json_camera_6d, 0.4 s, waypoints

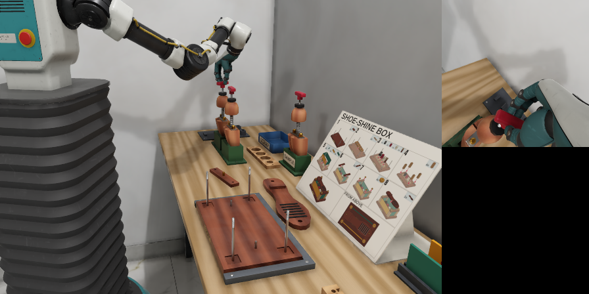R 9 -282 1527, 0 95 32, -56 -27 78, 15, tips 14 31 124, 24 61 125, 7 62 125, -10 40 63, -21 39 57. Base. Camera 536, -1 -94 -33
{"arm": {"position": [0.009, -0.282, 1.527], "rotation": [-0.828, 0.186, -0.529, -0.560, -0.266, 0.784], "gripper": 0.015, "thumb": [0.014, 0.031, 0.124], "index": [0.024, 0.061, 0.125], "middle": [0.007, 0.062, 0.125], "ring": [-0.010, 0.040, 0.063], "little": [-0.021, 0.039, 0.057]}, "base": [0.000, 0.000, 0.000]}

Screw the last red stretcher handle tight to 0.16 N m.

{"arm": {"position": [0.007, -0.282, 1.527], "rotation": [-0.985, -0.053, 0.164, 0.172, -0.316, 0.933], "gripper": 0.000, "thumb": [0.017, 0.050, 0.118], "index": [0.023, 0.053, 0.122], "middle": [0.006, 0.051, 0.121], "ring": [-0.010, 0.040, 0.059], "little": [-0.021, 0.040, 0.054]}, "base": [0.000, 0.000, 0.000]}
